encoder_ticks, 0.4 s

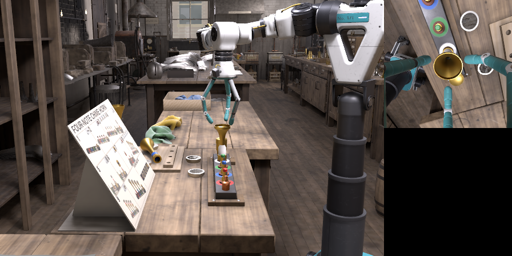R joints 66 64 -71 130 79 -94 162, 453 -270 180, 0 0 -100, -16 -99 0, 65, tips 0 -40 199, 34 19 199, -34 20 199. Torso joints 485. Base. Camera 1577 625 471, -72 -66 -22, -68 74 -1
2796,2780,1239,3522,2952,975,3892,65,0,-40,199,34,19,199,-34,20,199,485,0,0,2048

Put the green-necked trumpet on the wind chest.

2823,2780,1263,3526,2993,943,3895,66,0,-39,199,35,18,199,-35,20,200,485,0,0,2048
